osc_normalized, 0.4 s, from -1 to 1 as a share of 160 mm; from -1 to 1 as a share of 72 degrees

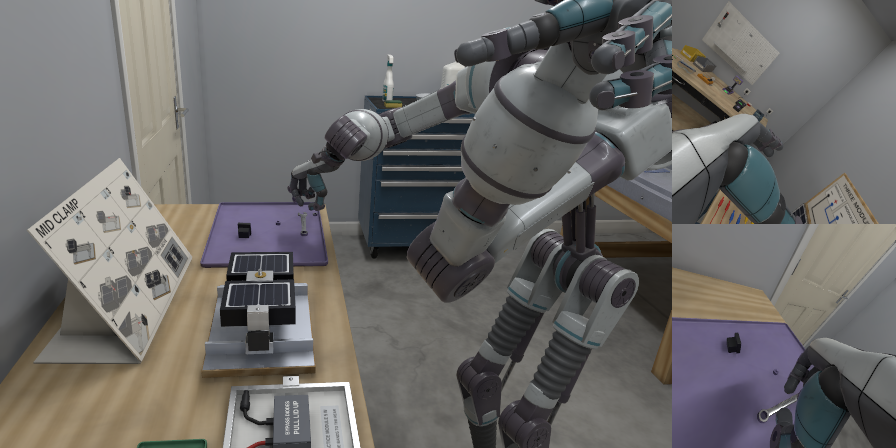R 495 -411 87, 1 0 -100, 38 -93 1, 12, tips 24 35 133, 26 81 135, 9 54 93. L 637 527 578, 97 7 -24, 7 -100 -1, 119, tips 21 14 152, 30 -130 154, 6 -130 154. Base. Camera 941 859 612, -36 -85 -39, -93 38 3

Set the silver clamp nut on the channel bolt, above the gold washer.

[-0.198, -0.340, -0.114, 0.002, 0.001, -0.221, 0.79, 0.000, 0.000, 0.000, 0.000, 0.000, 0.000, 0.000, 0.000, 0.000, 0.000, 0.000, 0.000, 0.000, 0.000, 0.000, -1.00, 0.000, 0.000, 0.000, 0.000, 0.000, 0.000, 0.000, 0.000, 0.000, 0.000, 0.000, 0.000]
